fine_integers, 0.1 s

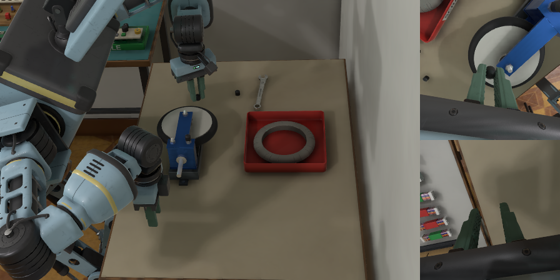R 359 -339 168, 0 0 -100, 1 100 0, 30. L 413 89 173, 1 0 -100, -89 -46 -1, 13. Base. Camera 679 -1379 1322, -12 74 -66, 99 9 -9
35876,-33929,16760,-210,-31377,17,2973,41279,8905,17278,-26794,16318,-57,1340,0,0,0

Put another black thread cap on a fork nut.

35869,-33948,16747,-210,-31380,3,2973,39051,4331,17278,-26823,16341,-99,40,15,12,2
